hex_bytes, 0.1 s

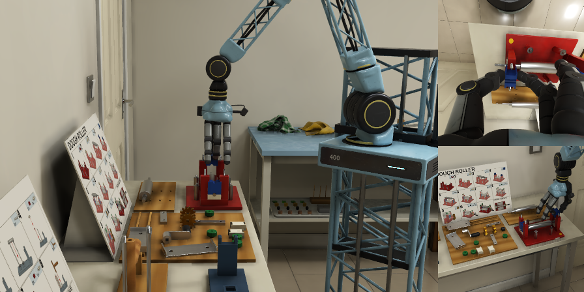R -5 410 1794, -2 100 -2, 8 -2 -100, 20, tips 0 -23 175, 30 96 176, 0 20 177, -30 95 176. Base. Camera 1404, 0 21 98, 100 -2 0

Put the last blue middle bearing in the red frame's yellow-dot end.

8027FE821800800800F7F800800800800800800800800800800800800800800800
